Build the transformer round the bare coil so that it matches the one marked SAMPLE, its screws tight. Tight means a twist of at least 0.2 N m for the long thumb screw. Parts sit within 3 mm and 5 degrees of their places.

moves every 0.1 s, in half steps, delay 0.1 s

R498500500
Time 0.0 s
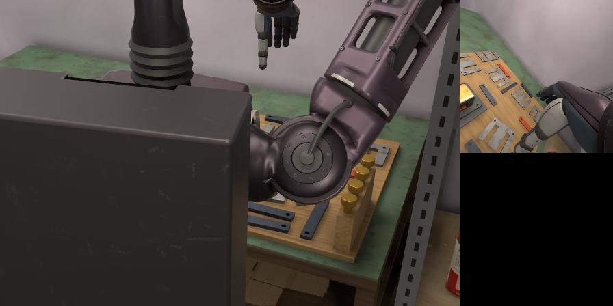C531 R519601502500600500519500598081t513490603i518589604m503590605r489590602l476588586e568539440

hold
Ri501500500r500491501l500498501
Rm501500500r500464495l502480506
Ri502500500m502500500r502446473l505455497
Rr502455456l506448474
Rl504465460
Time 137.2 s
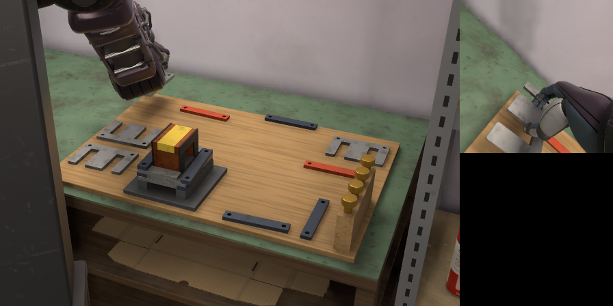C531 R457652589499600499538501593034t512517604i520563605m506563605r492536547l482535543e464607501

R498454498e500458500
R498454498e500458500
R498454498e500458500
R498456498e500458500
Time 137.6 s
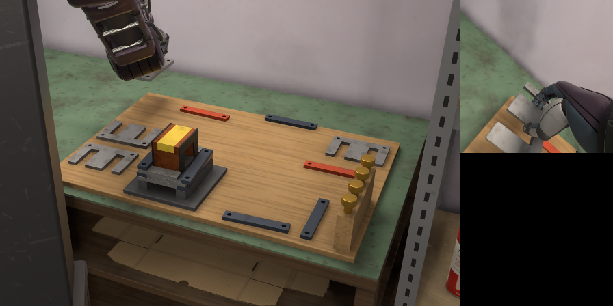C531 R456643589499600500538501593034t512517604i520563605m506563605r492536547l482535543e464599501

R498454496e502458500
R498456496e502458500
R498454498t505536486m499481493r499501499e500456500
R498452498e500456502
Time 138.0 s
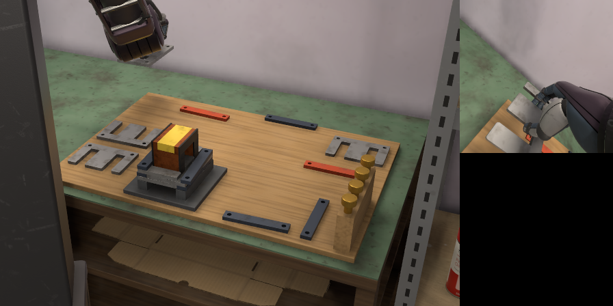C531 R457634589499600499538501593034t512517604i520563605m506563605r492536547l482535543e464590501

R498452498e500458500
R498454498e500458500
R498460496e500458500
R498470496e500462500
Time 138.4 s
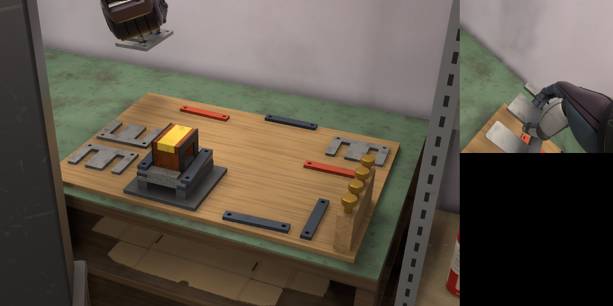C531 R456625589499600500538501593034t514516604i519563605m506563605r491536547l482535543e464581501

Re500478500
hold
hold
hold
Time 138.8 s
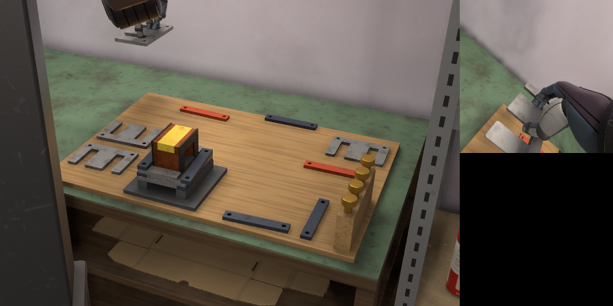C531 R456624589499600499538501593034t514516604i519563605m506563605r491536547l482535543e464578501

hold
R505496486
R512502473t502537485i499481495
R523508451502500498500
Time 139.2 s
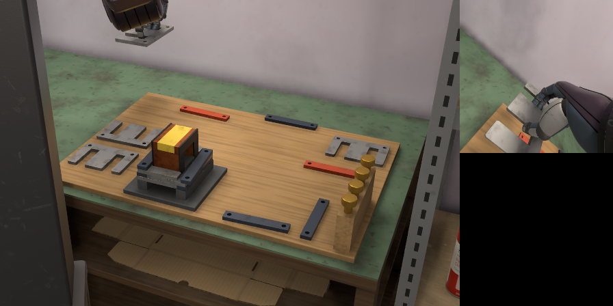C531 R457624587499600500538501593034t514516604i520563605m506563605r491536547l482535543e464579500

R532516432
R541522414
R546524404
R548526401
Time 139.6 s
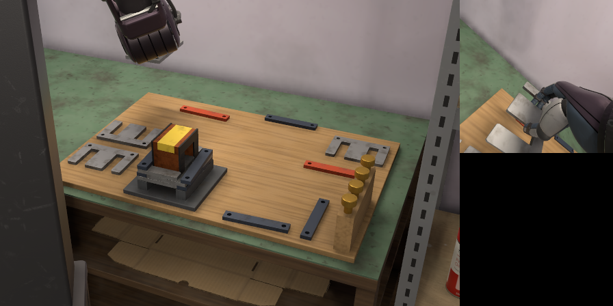C531 R465629573500600501538499593034t512517604i521563605m506563605r491536547l482535543e472587487

R548526401
R548524401t505536485
R548520401
R550514399e554494403
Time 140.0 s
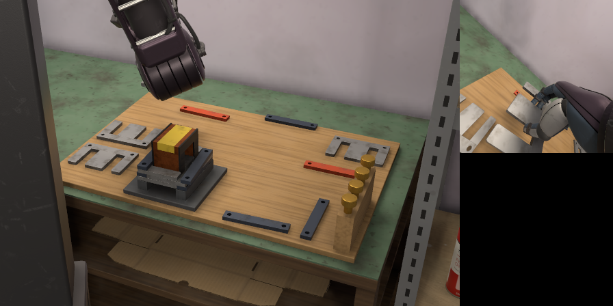C531 R477635549500600501538499593034t512516604i521562605m506563605r491536547l482535543e485592461

R550510397e554484401
R550504397e550478401
R550500399e544470402
R550500399e540462404
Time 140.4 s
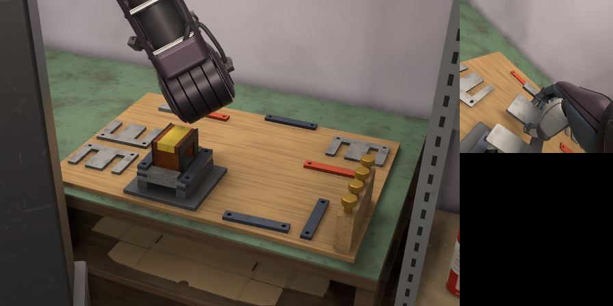C531 R488637527500600501538499593034t512516604i521563605m506563605r491536547l482535543e495588439

R548506403t506537485e533458408
R543520408
R539536416
R528550433
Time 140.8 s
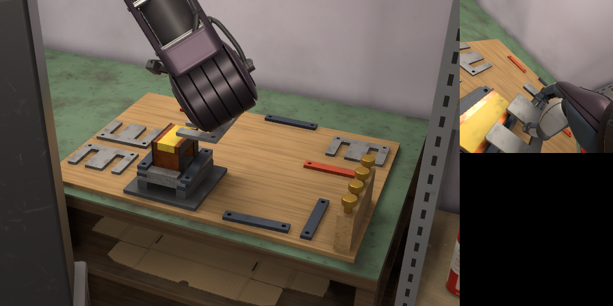C531 R498641507500600501538499593034t514516604i521563605m506563605r491536547l482535543e499580421

R515556453
R502552472
R491542487
R486524499
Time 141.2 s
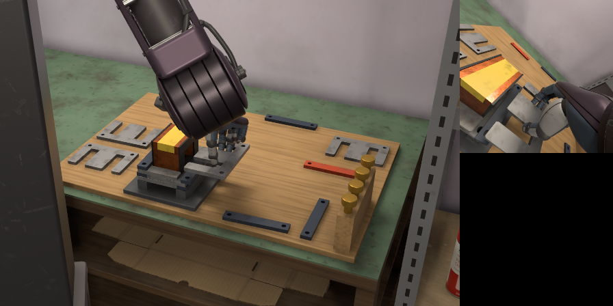C531 R500652500500600501538499593034t514516604i521563605m506563605r491536547l482535543e495581417

R486510503
R490502503
hold
hold
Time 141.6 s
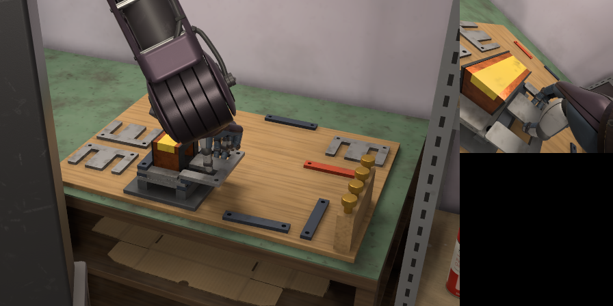C531 R498654501500600501538499593034t514516604i521563605m506563605r491536547l482535543e493582418

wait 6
R498496504
hold
hold
hold
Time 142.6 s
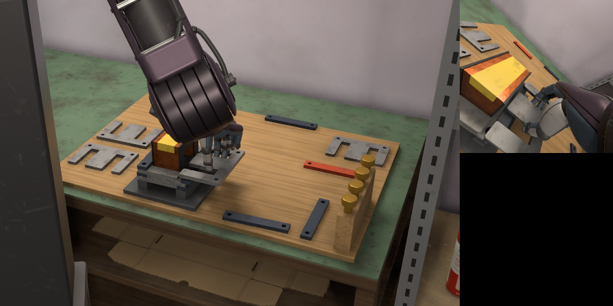C531 R498654501500600500538499593034t514516604i521563605m506563605r491536547l482535543e493582418

R494500502500500502500
R488502503500498502500
R480500507
R469498512t503537485i497481495
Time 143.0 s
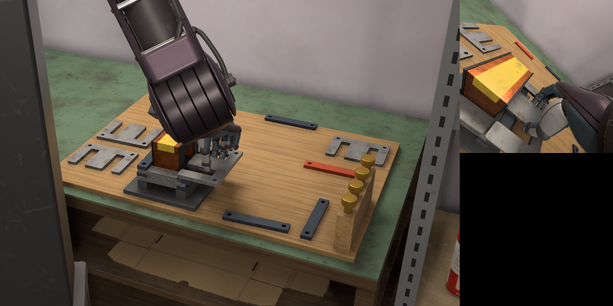C531 R497655502499600500537500593034t514516604i521563605m506563605r491536547l482535543e493583419

R465496514
R467496512
R475496509
R484498505
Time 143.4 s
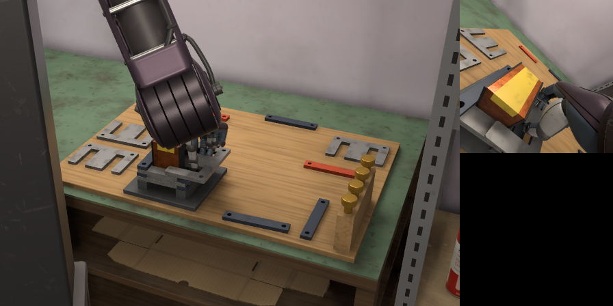C531 R491655504500600500537500593034t514516604i520563605m506563605r491536547l482535543e489585420

R492500502
R496502500
hold
hold
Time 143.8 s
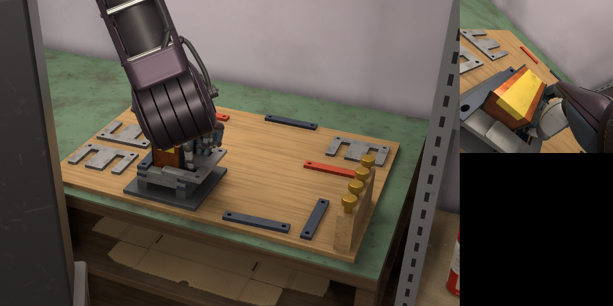C531 R489655505499600500537500593034t514516604i520563605m506563605r491536547l482535543e488586420

hold
R498500500t501520495i499490498m499490497
Rt500499500i500499500m500499500
Rt500498500i500502500m500502500
Rt500496500i500504500m500504500
Rt500491499i500508500m500508500r500500501l500500501
Rt499493500i500508500m500508500r501497503l500499503
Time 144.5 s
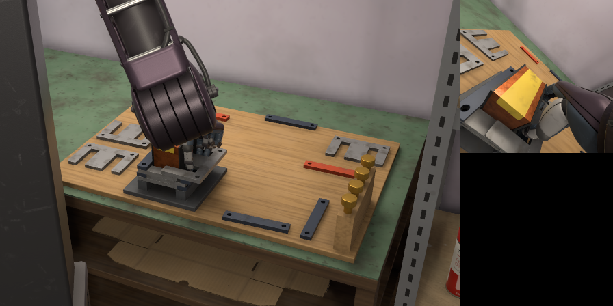C531 R489655505499600500537500593043t513512604i520568605m506567605r491536547l482535543e488586420

Rt499497500i500505500m500505500r500499504
Ri500501500r500498506l501498505
Rt500502500i500496500m500497500r500499506l501499505
Rt500508500i500497500m500496500r500499504l501499503
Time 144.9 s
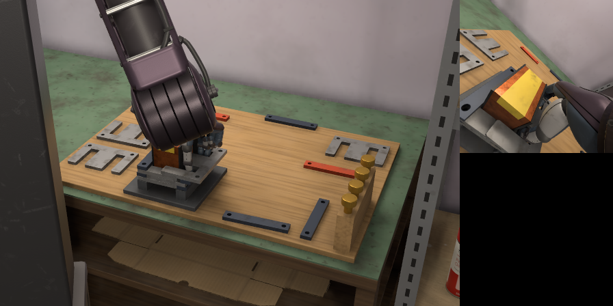C531 R489655505499600500537500593051t513508604i520572606m506571605r491534552l482533547e488586420

R498492500t501517498i500493500m499492499r500501500l500500499
R500478500t501521496i499491499m499490498r500500497
R509476484500502498500t500495500i500500499m500501500r500500501l500500501
R526484461i500503500r500500502l500500501
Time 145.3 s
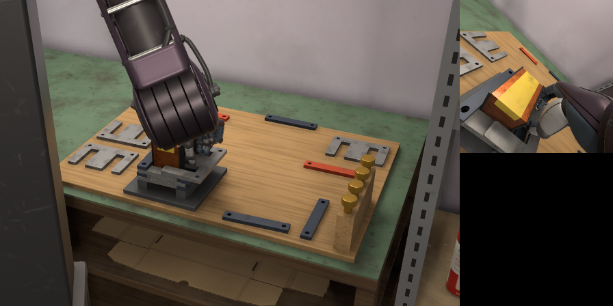C531 R490652503500600501537500593026t514525602i519564605m505562604r492534553l482533548e489585418

R539496446t499485502r500500502
R543502446r500500501l500500501
R534512462
R515528483
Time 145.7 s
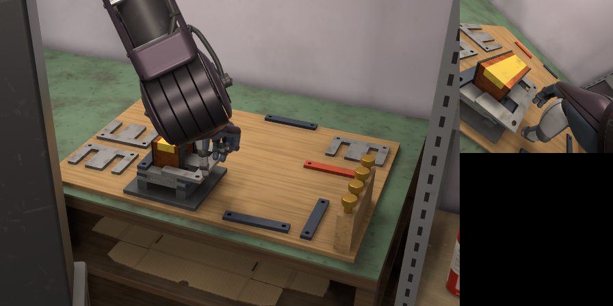C531 R499652493500600501538499593046t513510604i520569605m505568605r492534555l482533550e493578411

R492530502
R471516512
R461504518e483514511
R457500518e483514511
